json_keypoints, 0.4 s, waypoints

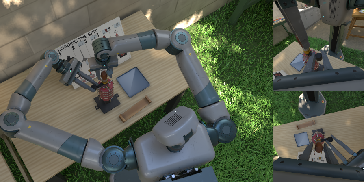R 496 184 1077, 0 0 -100, 3 100 0, 47. L 475 246 1023, -48 -66 -58, -81 59 0, 27. Base. Camera -117 276 2338, 36 -16 -92, -27 -96 6
{"right": {"points": [495.7, 183.7, 1197.1, 494.8, 150.7, 1077.0, 496.6, 217.2, 1077.1]}, "left": {"points": [532.2, 324.9, 1092.4, 455.7, 259.4, 1023.1, 493.5, 232.1, 1022.9]}, "base": [0.0, 0.0, 0.000]}

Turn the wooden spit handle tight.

{"right": {"points": [495.7, 183.7, 1196.8, 510.9, 154.0, 1076.9, 480.4, 213.2, 1076.8]}, "left": {"points": [532.2, 325.5, 1092.9, 466.5, 251.9, 1023.9, 482.7, 240.1, 1023.9]}, "base": [0.0, 0.1, 0.000]}
